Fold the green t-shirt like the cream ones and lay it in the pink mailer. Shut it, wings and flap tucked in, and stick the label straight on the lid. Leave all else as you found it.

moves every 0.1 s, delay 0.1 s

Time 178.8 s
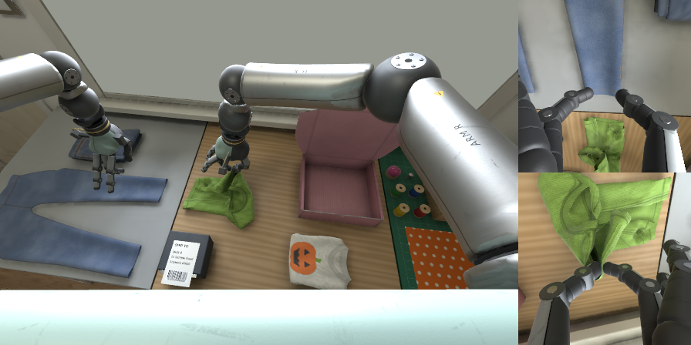C558 R478648349486599502402486514000t500488643i523578645m500505643r477577645e552554323 L392648355499600494520506598028t500523645i523400631m500478647r477398629e376547294 E500557

R530503497
R529506496500500499500
R528509496
R528510496
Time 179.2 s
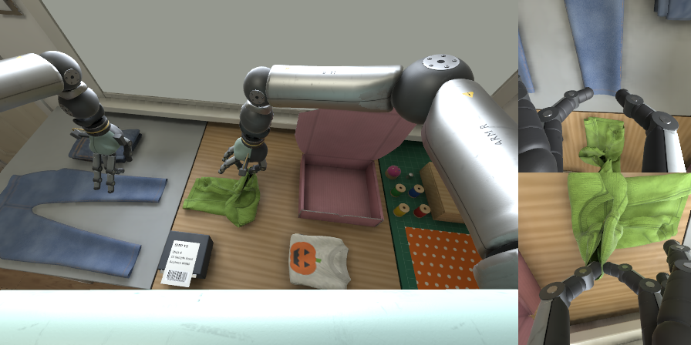C558 R490650349487599502402487515000t500488643i523578645m500505643r477577645e564554323 L392648355499600494520506598028t500523645i523400631m500478647r477398629e375547294 E500557

R525510496
R522511496
R520512496e514503497
R519512496
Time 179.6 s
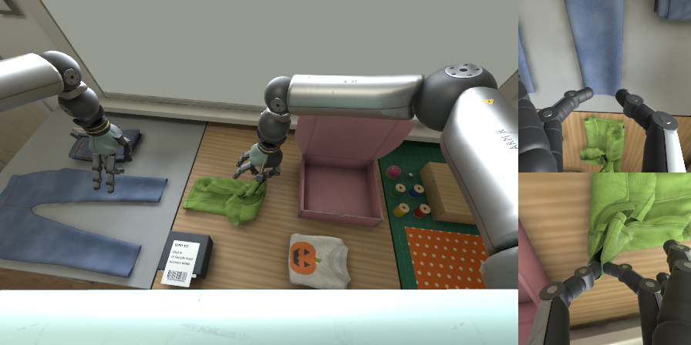C558 R500655347487599502402487515000t500488643i523578645m500505643r477577645e573557321 L392648355499600494520506598028t500523645i523400631m500478647r477398629e375547294 E500557

R517512497
R515513497
R515514497
R514513497
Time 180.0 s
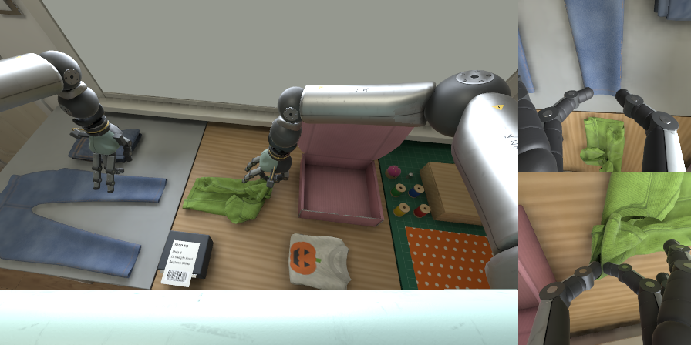C558 R507661347487599502402487514000t500488643i523578645m500505643r477577645e579559320 L392647355499600494520506598028t500523645i523400631m500478647r477398629e375547294 E500557

R508507498
R503502498
hold
hold
hold
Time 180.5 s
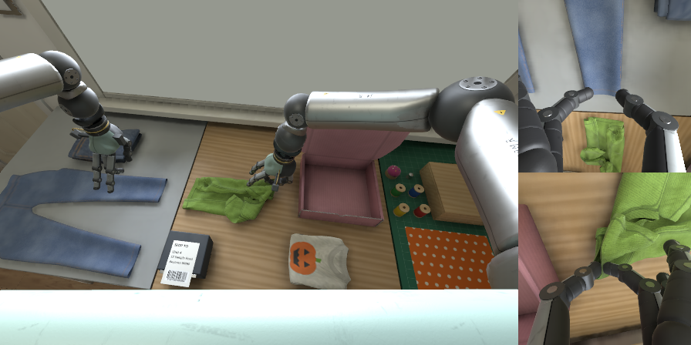C558 R510664346487599502402487515000t500488643i523578645m500505643r477577645e581561319 L392647355499600494520506598028t500523645i523400631m500478647r477398629e375547294 E500557

hold
R509499501
R517498502500500499500
R520498503500500498500
R518499504500500498500
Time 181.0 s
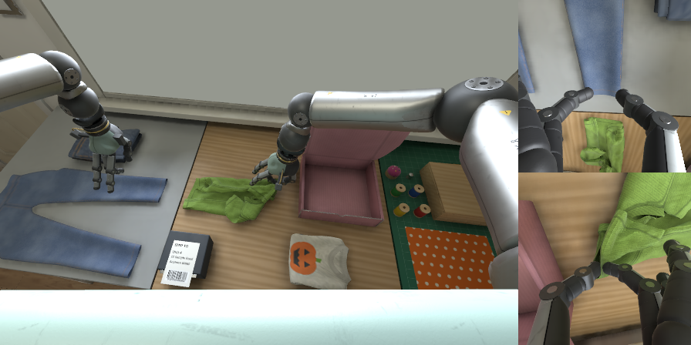C558 R513664347488599502402488515000t500488643i523578645m500505643r477577645e584560318 L392647355499600494520506598028t500523645i523400631m500478647r477398629e375547294 E500557

R516499505500500498500
R514499506499500497500
R511499508499500497500
R508499510500500497500
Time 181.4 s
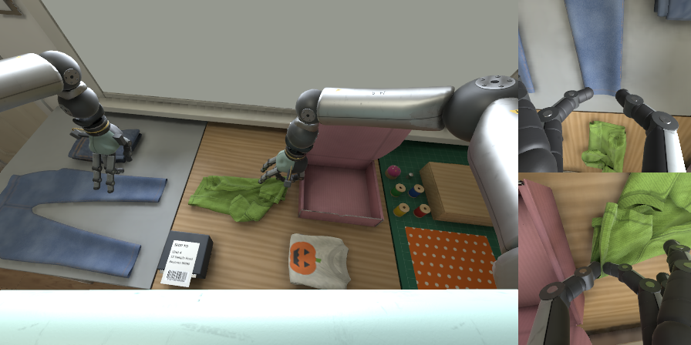C558 R520664349492600501401491515000t500488643i523578645m500505643r477577645e585559318 L392647355499600494520506598028t500523645i523400631m500478647r477398629e375547294 E500557

R503504513
R498508515
R494512512
R492513507e482506503
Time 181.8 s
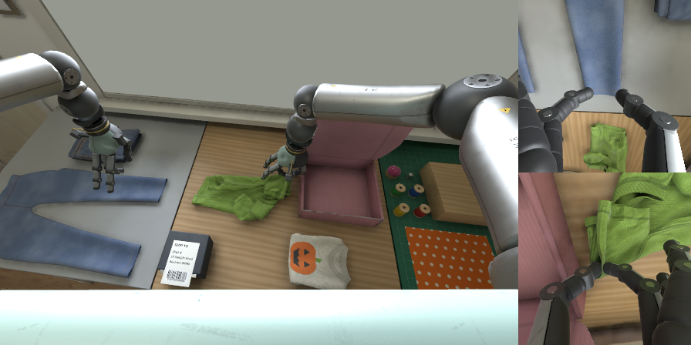C558 R521666355494600501401494515000t500488643i523578645m500505643r477577645e581560319 L392647355499600494520506598028t500523645i523400631m500478647r477398629e375547294 E500557

R491514501
R490513497
R493511493
R496507491
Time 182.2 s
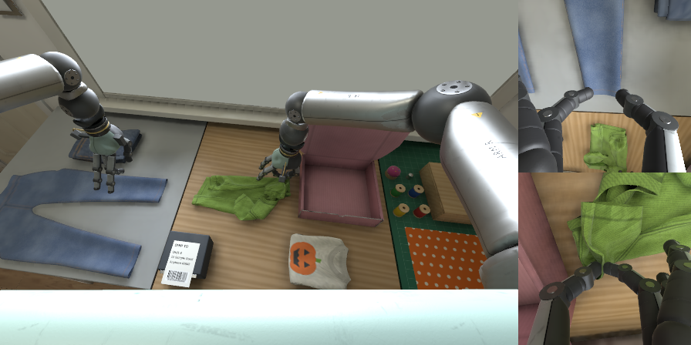C558 R517672357494600501401494515000t500488643i523578645m500505643r477577645e575563320 L392648355499600494520506598028t500523645i523400631m500478647r477398629e375547294 E500557

R498504488 L501498499
R498503487
R499501491
hold
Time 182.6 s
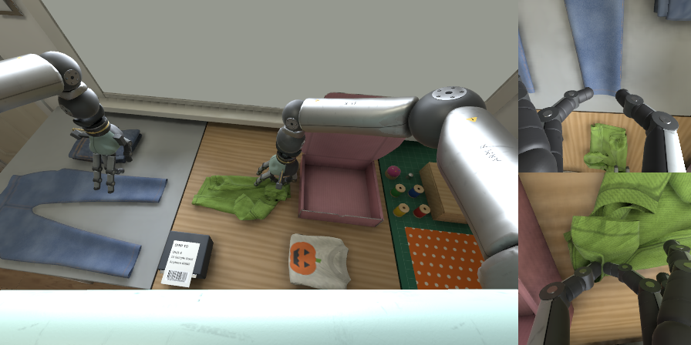C558 R515675352494600501401494515000t500488643i523578645m500505643r477577645e575565319 L392648355499600494520506598028t500523645i523400631m500478647r477398629e375547294 E500557

hold
R501499499
L502499499t500498500i500498498m500502500
R500499499t500510496i500506497m500489495r500507497 L506500498t500495500m500505500
Rt500503500i500514492m500500501r500517491 L511501497
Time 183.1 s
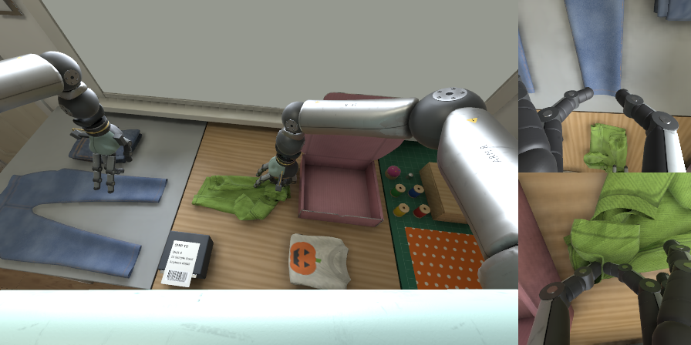C558 R515675352494600501401494515000t500488643i523578645m500505643r477577645e576566319 L392648355499600494520506598027t500523645i523400631m500478647r477398629e375547294 E500557

R499499499t500498501i500517490m500507503r500519489 L513501497501499500500t500495500m500505500
R499499499t500496501i500516489m500510503r500515490 L514501497t500496499i500498498m500507498r500501501
R499499499t500493501i500513490m500512503r500510492 L514502497t500499500i500497497m500501500r500499500
R499499499t500497501m500505501 L516502496t500497499i500497497m500504499r500500501
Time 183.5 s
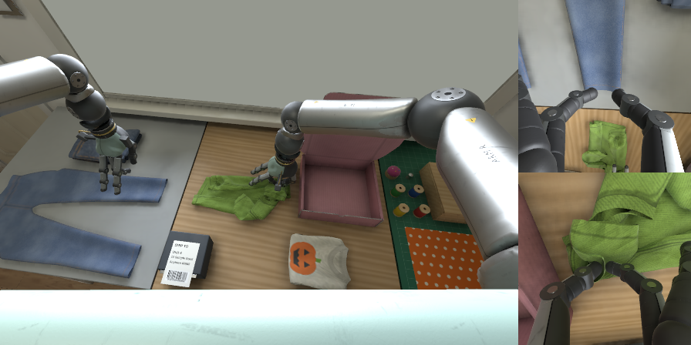C558 R514675352494600501401494515006t500487644i523595636m500510645r477596635e575566319 L397649354499600495519505598015t500518645i523401632m500485646r477398629e376548294 E500557

R499499499t500496500m500504500 L516502496501499500500t500500501i500496496m500499501r500500499
R499499499t500498500m500501500r500503497 L516503496m500499501r500501500
R498499499t500495500m500504500 L517503496r500499499e506501505
R499497500t500495500m500504500r500503497 L519503496501500500500e506501507
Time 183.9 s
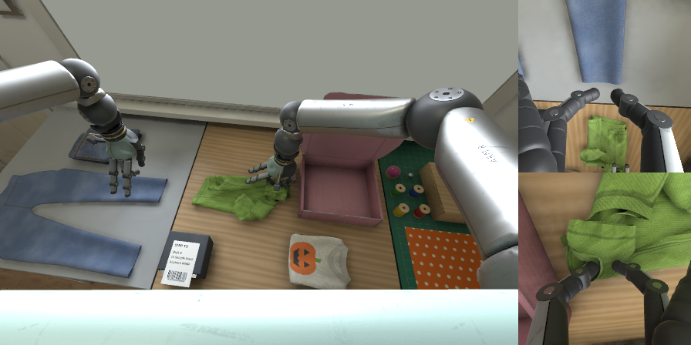C558 R514675352494600501401494515017t500482645i523603629m500517647r477600631e574566319 L403650353499600496518504598014t500517645i523401632m500486646r477399630e376549295 E500557

R500486501 L519502496e506502506
R501475501500499500500 L520502496501499500500e507503508
R501475501500495500500 L521503496
R500482499500491500500 L520504495
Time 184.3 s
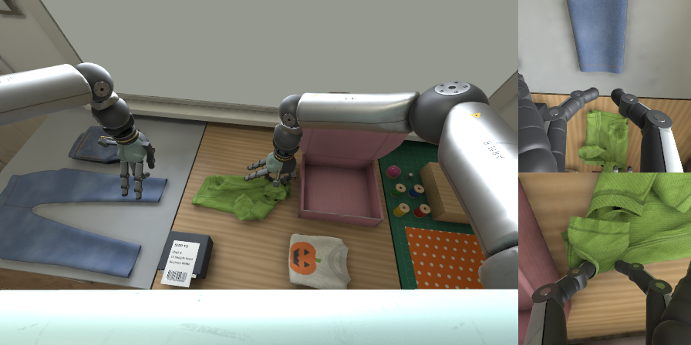C558 R513669353494600501401494514025t500478645i523603629m500520647r477600631e575562320 L411652352499600497518503598015t500518645i523401632m500485647r477397629e378549297 E500557

R499485499500487500500 L520503496501499500500
R498486498500485500500 L520503496
R496486496500484500500 L519503496501500499500
R494487495500482500500 L519503496501500499500
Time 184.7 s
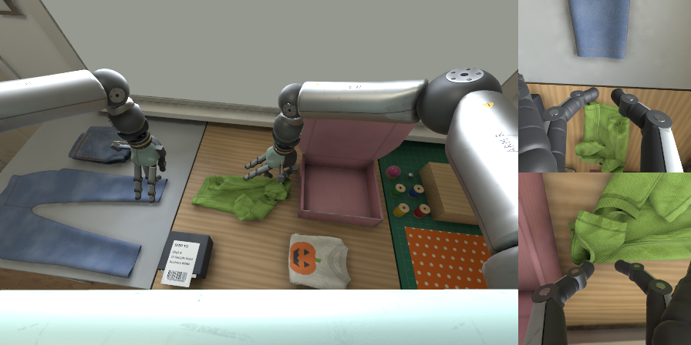C558 R512662352494600500400494496025t500477645i523603629m500521647r477600631e575557321 L420654351499600498516502599015t500518645i523401632m500485647r477397629e381550300 E500557

R493488494500482500500e492488503 L518503496
R492490492500482500500e491489503 L517503496501499500500
R490492492500483500500e490491502 L516502497
R489493491500484500500 L516502497
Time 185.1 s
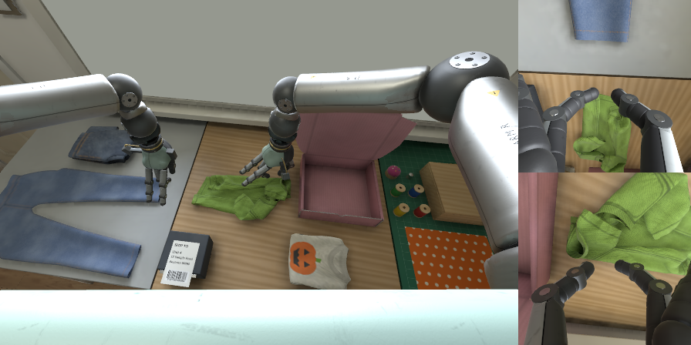C558 R509657350494600499405494470025t500477645i523603629m500521647r477600631e573552322 L427655349500600499516501599015t500518645i523401632m500485647r477397629e383552301 E500557

R489495490500485500500 L515502497501500500500
R490497489500486500500 L513502496
R490497489500488500500 L513501497
R491498489500490500500 L512501497
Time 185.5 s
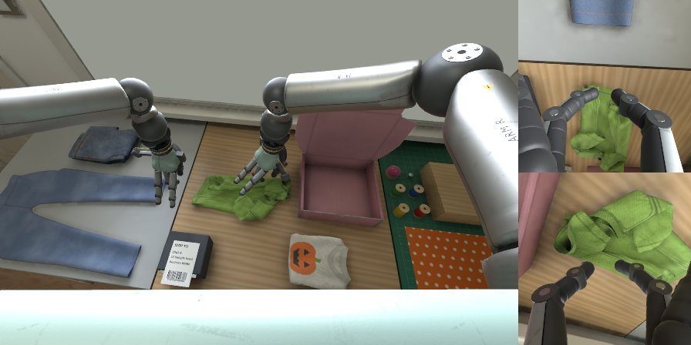C558 R504656346495600497414494449025t500477645i523603629m500521647r477600631e569550322 L433657348500600500515500599015t500518645i523401632m500485647r477397629e386553303 E500557

R495499493500494500500 L508501498
hold
hold
hold
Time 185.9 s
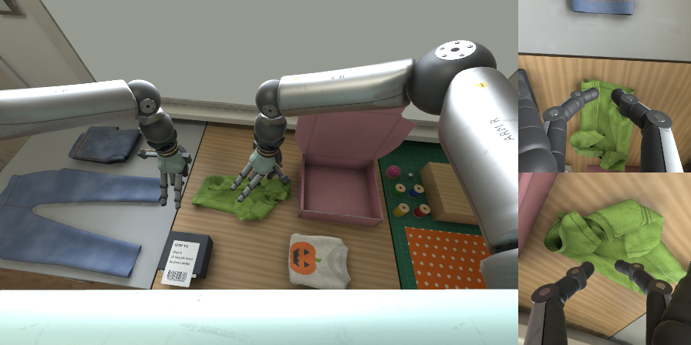C558 R502655344495600497420494441025t500477645i523603629m500521647r477600631e567549323 L436658348500600500515500599015t500518645i523401632m500485647r477397629e388554305 E500557

L509502496t500499500
L519505494499499500500
L524507493498499500500
L524509493498500501500
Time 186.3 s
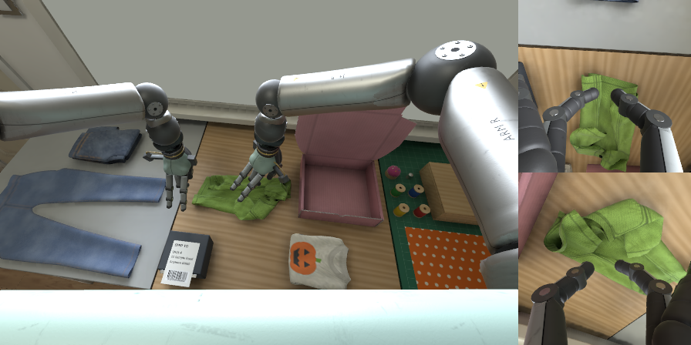C558 R502655344495600497420494441025t500477645i523603629m500521647r477600631e567549323 L440659347500600499515501599014t500517645i523401632m500485647r477397629e390555306 E500557

L522513493497500501500
L521516493497500500500
L518517495497500500500e521509510
L515519496
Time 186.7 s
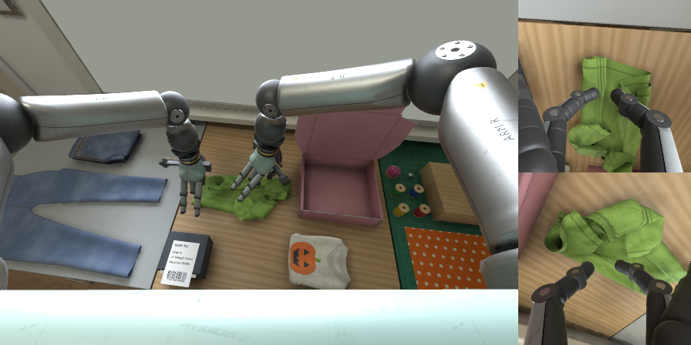C558 R502655344495600497420494441025t500477645i523603629m500521647r477600631e567549323 L451666344499600494515506599014t500517645i523401632m500485647r477397629e397560310 E500557

L510519497499500500500
L506520497
L504520498
L502517499
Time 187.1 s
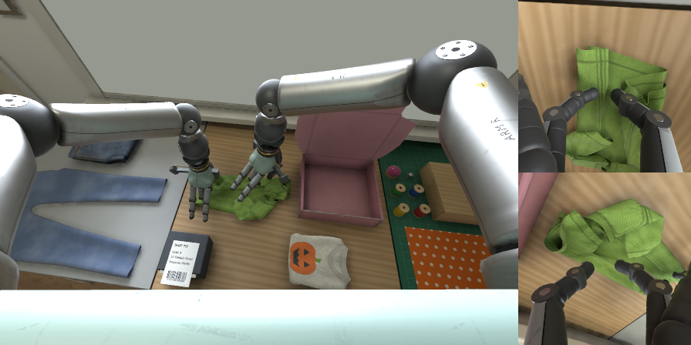C558 R502655344495600497420494441025t500477645i523603629m500521647r477600631e567549323 L454675343499600492514508599014t500517645i523401632m500485647r477397629e404564313 E500557

L499510499
L495503499
L492502499t500501500
L489502499
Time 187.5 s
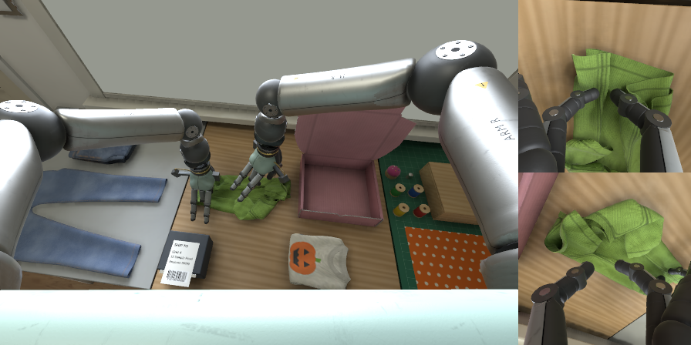C558 R502655344495600497420494441025t500477645i523603629m500521647r477600631e567549323 L454678344499600493515507599012t500516645i523401632m500486646r477397629e405567313 E500557

L488502499
L488502499
L488502499m500498501
L488502499
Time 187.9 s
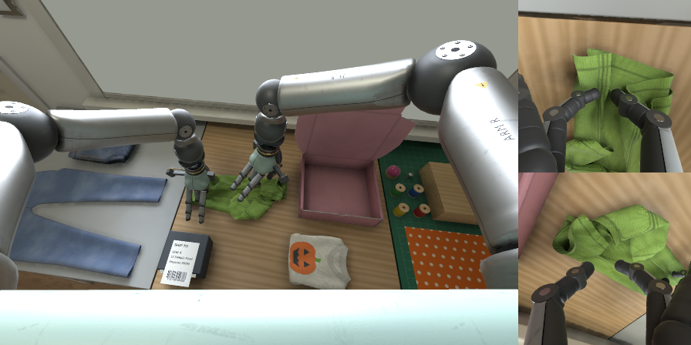C558 R502655344495600497420494441025t500477645i523603629m500521647r477600631e567549323 L449678344499600493515507599012t500516645i523401632m500486646r477397629e402566312 E500557

L488502499t500502500m500497501
L489502499
L490501499m500497502
L491500499t500502501m500497502
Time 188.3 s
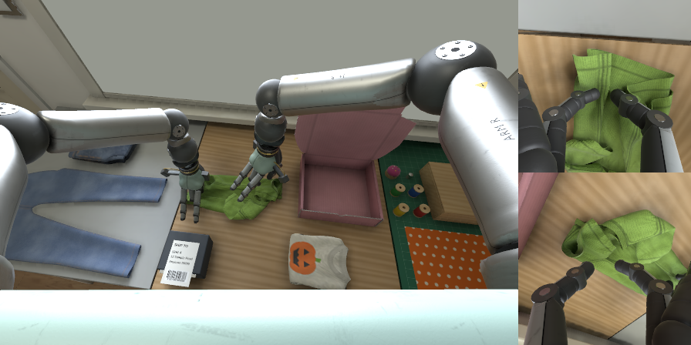C558 R502655344495600497420494441025t500477645i523603629m500521647r477600631e567549323 L445678344499600493515507599012t500516644i523401632m500486646r477397629e399566310 E500557

L494492499i500496497m500498501
L497482499t500499500m500501500r500501501
L499474500t500500499m500500499
L497472499t500503500m500497500
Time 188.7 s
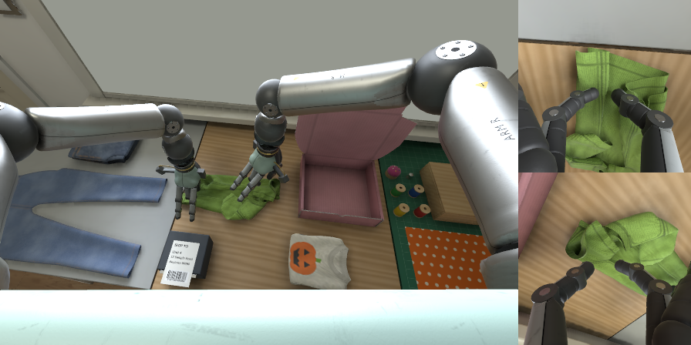C558 R502655344495600497420494441025t500477645i523603629m500521647r477600631e567549322 L443673344499600493515508599014t500517645i523398630m500485647r477398629e397564309 E500557

L492472500t500505500m500494500r500499500
L486473502m500494500
L481475504t500503500m500496500
L477479504
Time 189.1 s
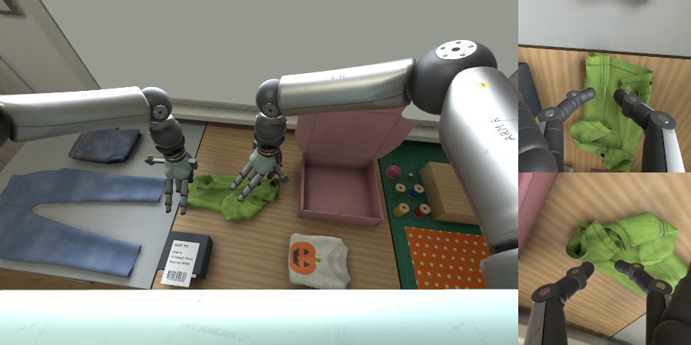C558 R502655344495600497420494441025t500477645i523603629m500521647r477600631e567549323 L439662345499600493515507599023t500521645i523397629m500480646r477397629e392557307 E500557

L475483503499500501500e490487494
L478486503e493489496
L487492502
hold
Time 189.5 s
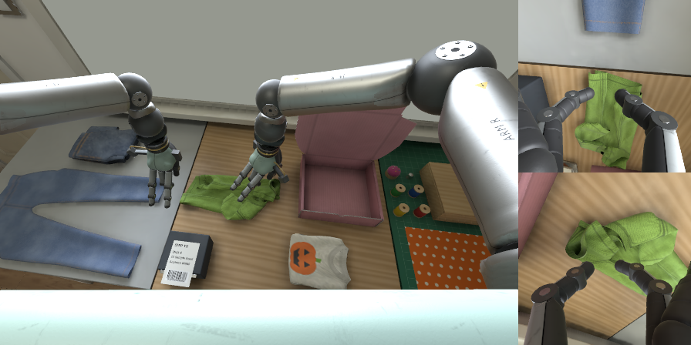C558 R502655344495600497420494441025t500477645i523603629m500521647r477600631e567549323 L429655347499600492515508599025t500522645i523397629m500479646r477399630e387552304 E500557

hold
hold
R499500498499495500500
R497500497499491501500
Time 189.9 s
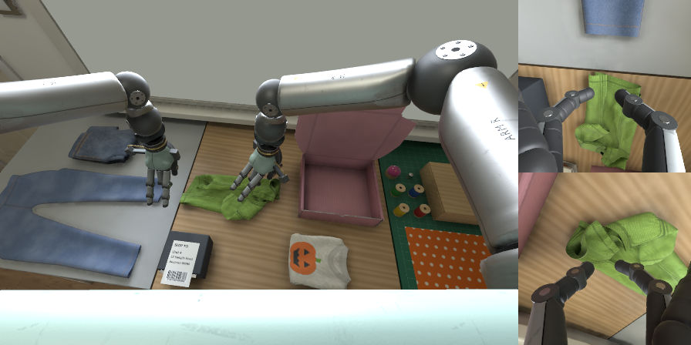C558 R502655344495600496420494440025t500477645i523603629m500521647r477600631e567549323 L429655347499600492515508599025t500522645i523397629m500479646r477399630e386551304 E500557

R497500497499489501500
R498500497499489500500
R497501497499489500500
R497501497499489500500
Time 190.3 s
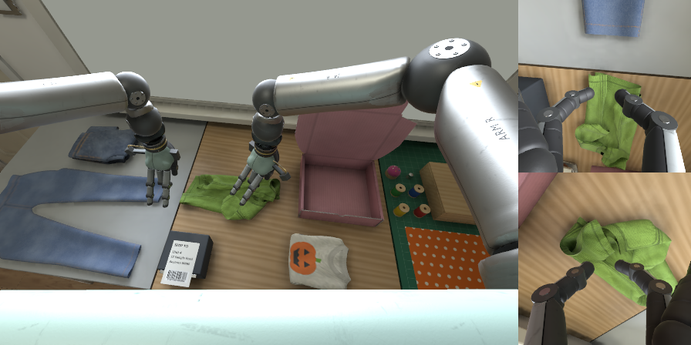C558 R500655343496600494431492428025t500477645i523603629m500521647r477600631e565549323 L429655347499600492515508599025t500522645i523397629m500479646r477399630e386551304 E500557

R497501497499488501500
R497501497499487501500
R497501497498487500500
R497501497498487500500
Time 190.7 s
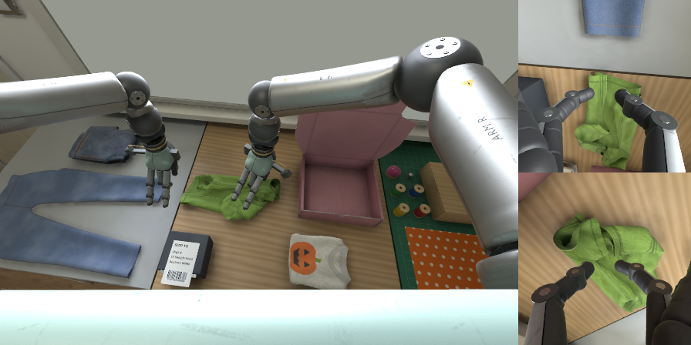C558 R498656342496600491445490417025t500477645i523603629m500521647r477600631e562548323 L429655347499600492515508599025t500522645i523397629m500479646r477399630e386551304 E500557

R497502497499486501500e488495501
R497502497499485501500
R497501497499485500500
R496502497499485500500
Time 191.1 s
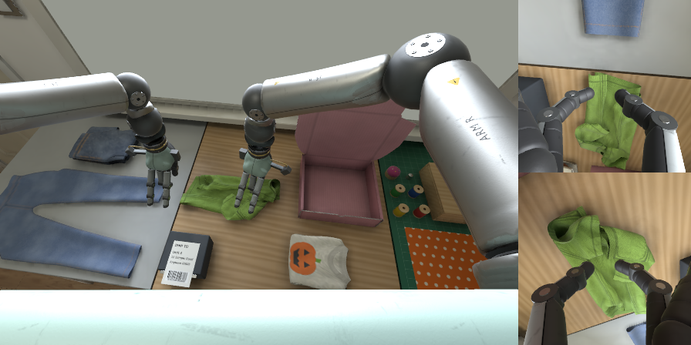C558 R497658341498599488465488407025t500477645i523603629m500521647r477600631e557547323 L429656347499600492515508599025t500522645i523397629m500479646r477399630e386552304 E500557

R496503496498484501500
R497503496498484501500
R497503496498483501500
R497503497498483501500
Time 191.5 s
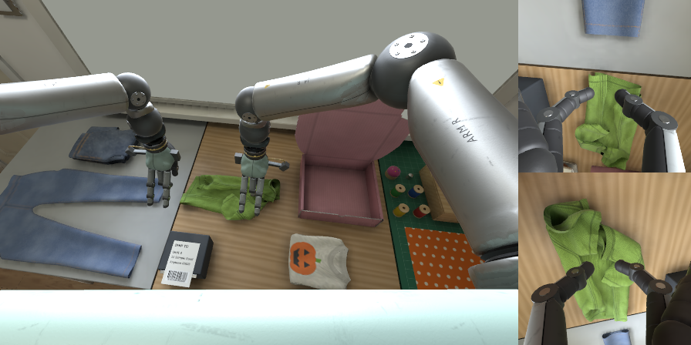C558 R495660340500599485488485402025t500477645i523603629m500521647r477600631e552547323 L429656347499600492515508599025t500522645i523397629m500479646r477399630e386552304 E500557

R497503497499483500500
R497503496499483500500
R496504496498483501500
R497504497498483501500
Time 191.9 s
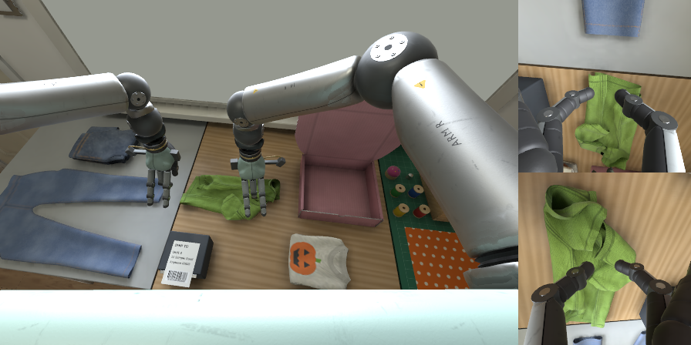C558 R493661339504598483514482403025t500477645i523603629m500521647r477600631e546546322 L429656347499600492515508599025t500522645i523397629m500479646r477399630e386552304 E500557

R498503497499483500500
R498503497499484500500e488508498
R498503496499484500500e490512499
R498503496499485500500e491512498
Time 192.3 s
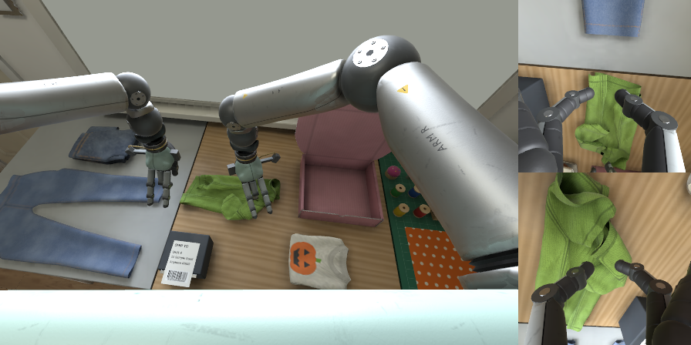C558 R492663338508598482538480410025t500477645i523603629m500521647r477600631e541547322 L429655347499600492515508599025t500522645i523397629m500479646r477399630e386551304 E500557

R499501497499491500500 L501498499
hold
R501500499
hold
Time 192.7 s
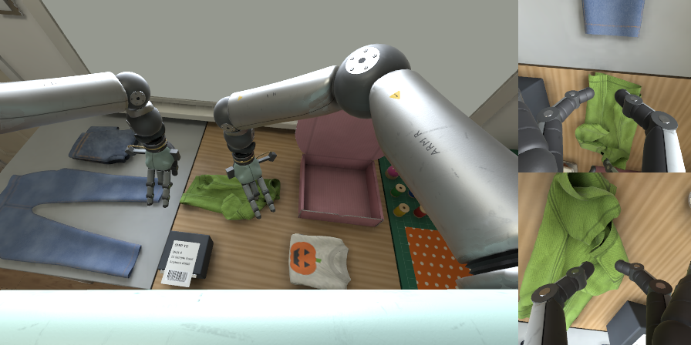C558 R491663337510598482548479415025t500477645i523603629m500521647r477600631e539550321 L429655347499600492515508599025t500522645i523397629m500479646r477399630e386551304 E500557

R501499499500499500500
R500500498500494499500e493506498
R498502497500488499500
R498503496499486499500
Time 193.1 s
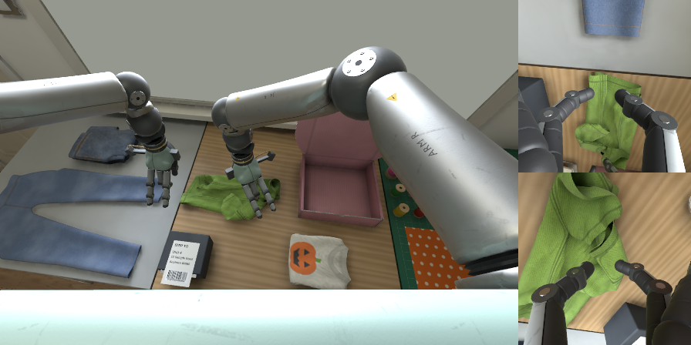C558 R491664337512598482553478418025t500477645i523603629m500521647r477600631e538550321 L429655347499600492515508599025t500522645i523397629m500479646r477399630e386551304 E500557

R498503497499486499500e487505495
R499504497500487500500
R500504497500488500500e493510498
R500504498500488499500
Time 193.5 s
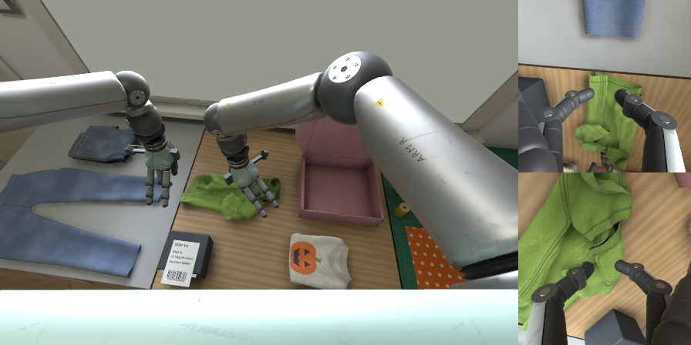C558 R490665336516597483567477429025t500477645i523603629m500521647r477600631e534551320 L429655347499600492515508599025t500522645i523397629m500479646r477399630e386551304 E500557

R500506497499488499500
R500506498499489499500e490509495
R500508498500491500500e494513497
R500516498500494500500e491518495
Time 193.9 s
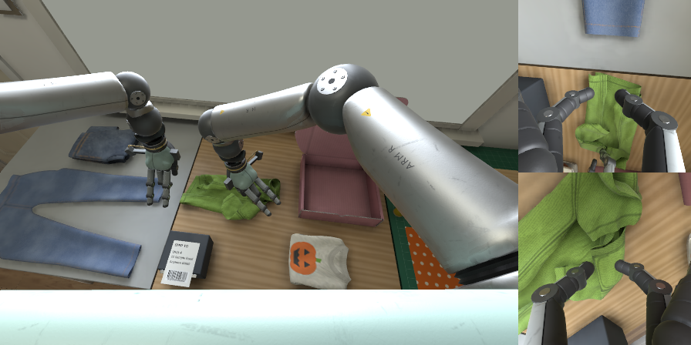C558 R490669336520597486579475444025t500477645i523603629m500521647r477600631e530555318 L429655347499600492515508599025t500522645i523397629m500479646r477399630e386551304 E500557

R502521498t500501500m500498500r500502498
R502515498t500502499i500499500m500497499
R502504499t500506498i500496503m500491497r500501499
R503500498t500502500i500501500m500498500r500503497
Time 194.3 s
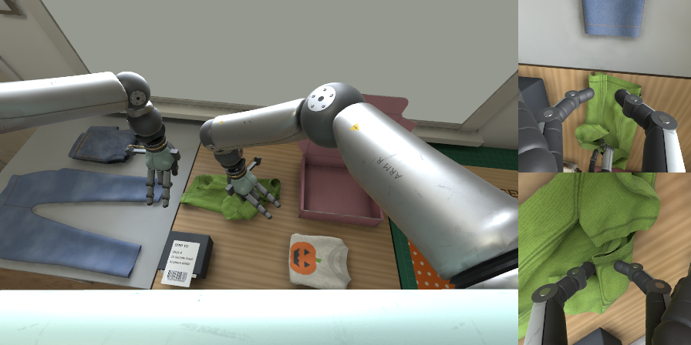C558 R490676335521597486581475447022t500478644i523602630m500519646r477599632e528561316 L429655347499600492515508599025t500522645i523397629m500479646r477399630e386551304 E500557

R503499498t500501500i500501499m500498500
R503499498t500507498i500498502m500490497r500501499
R503499498t500514495i500494505m500479491r500498502
R503499497t500515494i500494505m500479490r500495504
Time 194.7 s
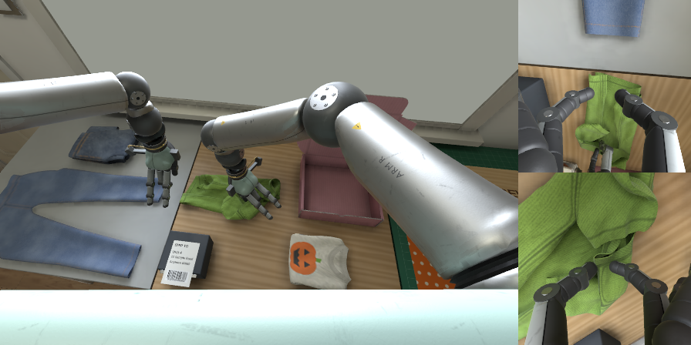C558 R490676335521597486581475447009t500483643i523600631m500510644r477598633e529561317 L429655347499600492515508599025t500522645i523397629m500479646r477399630e386551304 E500557

R503499497t500510497i500494505m500489495r500493505
R503499498t500498502i500505496m500503503r500506495
R503499498t500504499i500501499m500494499r500504496
Rt500511496i500496503m500485493r500500499
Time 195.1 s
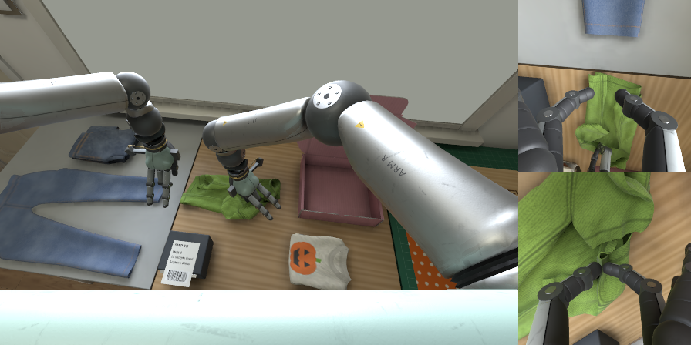C558 R491676334521597486581475447001t500487643i523598633m500506643r477597634e530561317 L429655347499600492515508599025t500522645i523397629m500479646r477399630e386551304 E500557

R502500497t500512495m500483492r500494505
Rt500512495i500493505r500493505
Rt500512495i500493504r500493504
Ri500493504m500483491r500495503
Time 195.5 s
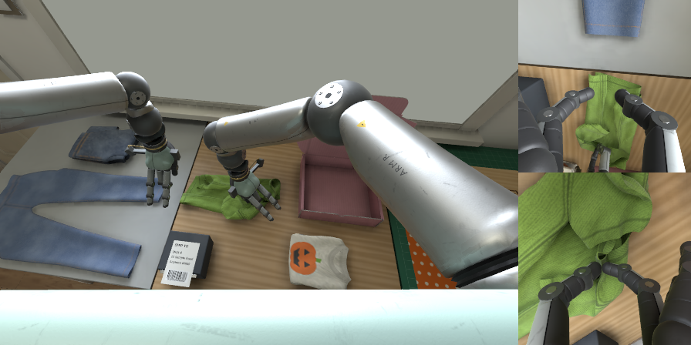C558 R492676334521597486581475447000t500487643i523591638m500504643r477592638e531561317 L429655347499600492515508599025t500522645i523397629m500479646r477399630e386551304 E500557

Rt500513494i500493504
Ri500493504r500503498
Ri500493504
R502497499i500494503
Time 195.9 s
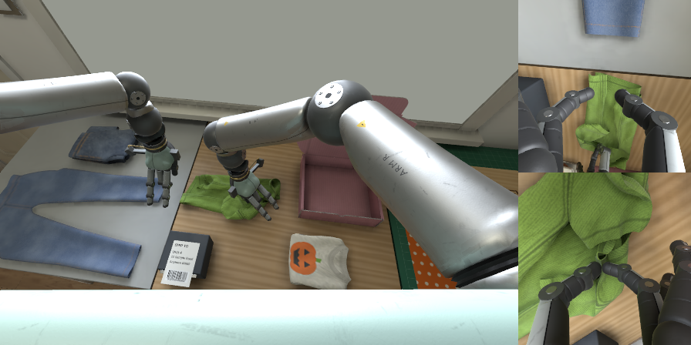C558 R492676334521597486581475447000t500487643i523583643m500504643r477585643e531561317 L429655347499600492515508599025t500522645i523397629m500479646r477399630e386551304 E500557

R504490497
R506482494
R507481492
R508483492500501500500
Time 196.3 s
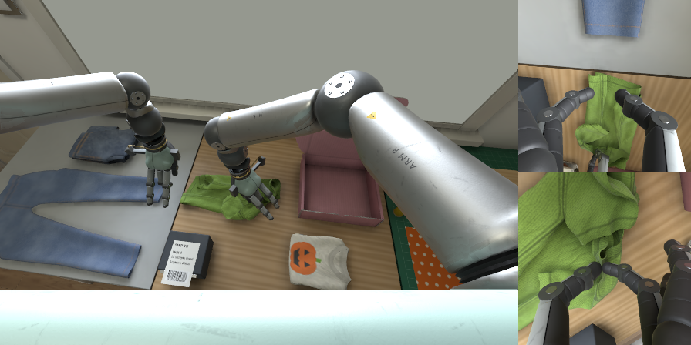C558 R493671332521597487581475447000t500487643i523578645m500504643r477585642e533558319 L429655347499600492515508599025t500522645i523397629m500479646r477399630e386551304 E500557

R510487492500505500500i500499500
R511490492500509500500
R512493491500511500500
R513494492500512500500
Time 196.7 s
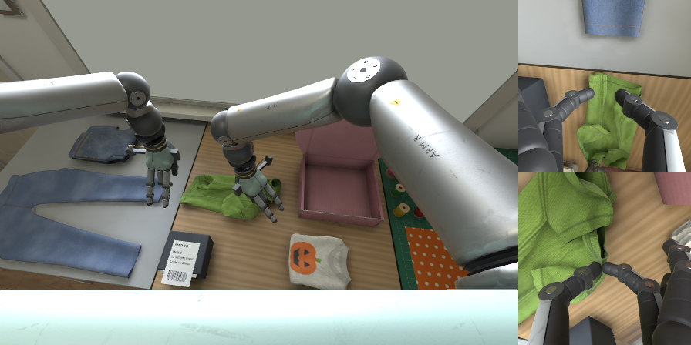C558 R496666330520597485577476441000t500487643i523577645m500504643r477585642e540554321 L429655347499600492515508599025t500522645i523397629m500479646r477399630e386551304 E500557

R514495493499513500500
R514497493499514500500
R513499494500514500500
R512500496501514501500
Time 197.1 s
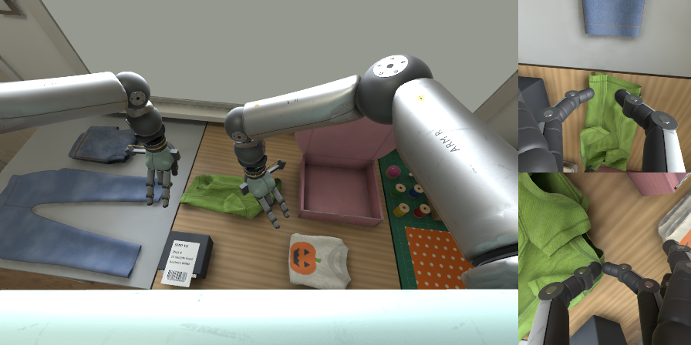C558 R502664327516597481562475426000t500487643i523577645m500504643r477586642e550554322 L429655347499600492515508599025t500522645i523397629m500479646r477399630e386551304 E500557

R510501497501514501500
R510503497500514500500
R509504498500513500500
R508504498501512501500
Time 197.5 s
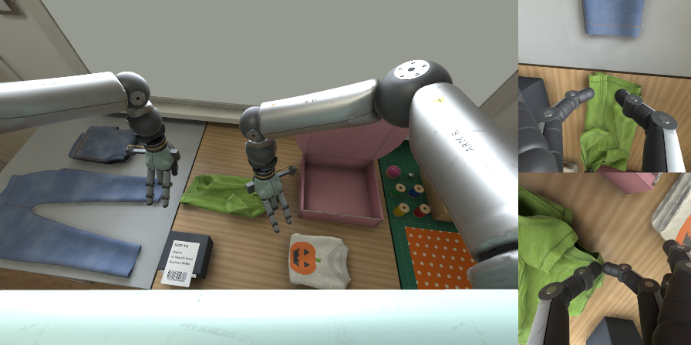C558 R506666326511597479545476414000t500487643i523577645m500504643r477586642e558556323 L429655347499600492515508599025t500522645i523397629m500479646r477399630e386551304 E500557

R508504498501512501500
R508505498501511500500
R508507499501507500500
R508510499501504501500
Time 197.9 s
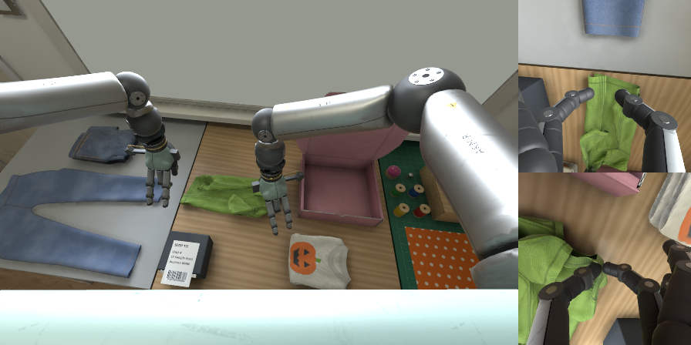C558 R509668326507597479530478407000t500487643i523577645m500504643r477586642e564559322 L429655347499600492515508599025t500522645i523397629m500479646r477399630e386551304 E500557

R509515500
R508517501500501500500
R505511501
R502503500
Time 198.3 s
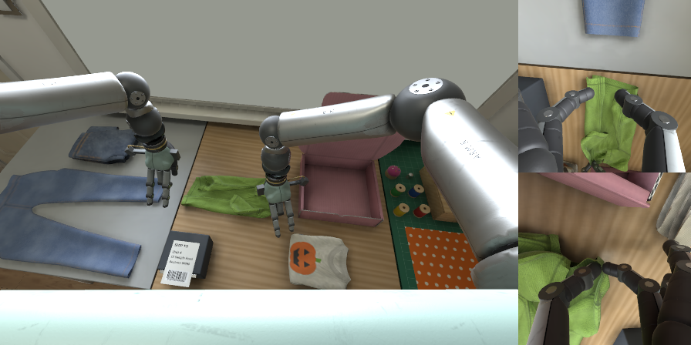C558 R512674326506598479528478406000t500487643i523577645m500504643r477586642e566563321 L428655347499600492515508599025t500522645i523397629m500479646r477399630e386551304 E500557

hold
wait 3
R501499498r500504497
R501499497t500510497i500507497m500488495r500507495
R502499497t500503500i500514492m500499500r500508494
